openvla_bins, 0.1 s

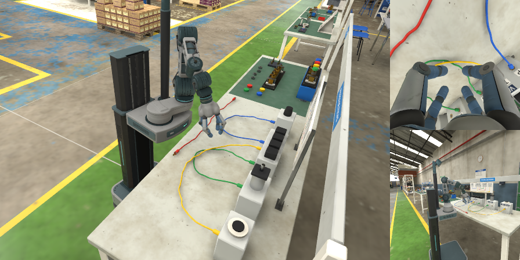R 95 4 1251, 25 88 41, 80 6 -60, 50, tips 0 -34 158, 34 0 158, 0 34 158, -34 0 158. Base. Camera 866, 8 -80 -60

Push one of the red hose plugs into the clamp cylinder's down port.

112 129 128 133 143 142 79 128 128 128 128 128 128 128 128 128 128 128 128 128 128 128
